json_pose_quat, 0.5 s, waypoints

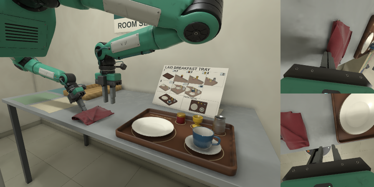R 290 -246 142, 0 -1 -100, -1 -100 1, 30. L 350 10 29, -1 -59 -81, 0 -81 59, 2. Base. Camera -176 -677 335, 84 49 -25, 51 -86 0
{"right": {"position": [0.290, -0.246, 0.142], "rotation": [0.006, 1.000, -0.003, 0.000], "gripper": 0.030}, "left": {"position": [0.350, 0.010, 0.029], "rotation": [0.309, 0.951, 0.000, -0.003], "gripper": 0.002}, "base": [0.000, 0.000, 0.000]}

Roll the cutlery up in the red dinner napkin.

{"left": {"position": [0.358, 0.002, 0.061], "rotation": [0.256, 0.967, 0.000, -0.002], "gripper": 0.000}}
